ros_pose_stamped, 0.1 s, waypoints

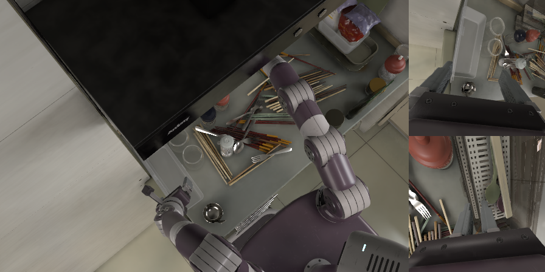R 663 -301 116, 23 8 -97, 97 2 23, 20. L 406 175 241, 41 -31 -86, -4 -95 32, 94. Base. Camera 131 207 1579, 26 -16 -95, -63 -77 -4
right_pose: {position: {x: 0.6627, y: -0.3008, z: 0.1160}, orientation: {x: 0.692, y: 0.711, z: 0.111, w: 0.055}}
right_gripper: {position: 0.0199}
left_pose: {position: {x: 0.4059, y: 0.1746, z: 0.2407}, orientation: {x: 0.964, y: 0.013, z: 0.209, w: 0.162}}
left_gripper: {position: 0.0940}
base: {forward: 0.0000, left: 0.0000, turn_left: 0.000}

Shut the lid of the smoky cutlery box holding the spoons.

right_pose: {position: {x: 0.6610, y: -0.3019, z: 0.1248}, orientation: {x: 0.692, y: 0.711, z: 0.109, w: 0.056}}
left_pose: {position: {x: 0.4061, y: 0.1746, z: 0.2407}, orientation: {x: 0.964, y: 0.008, z: 0.213, w: 0.160}}
base: {forward: 0.0001, left: -0.0003, turn_left: 0.000}
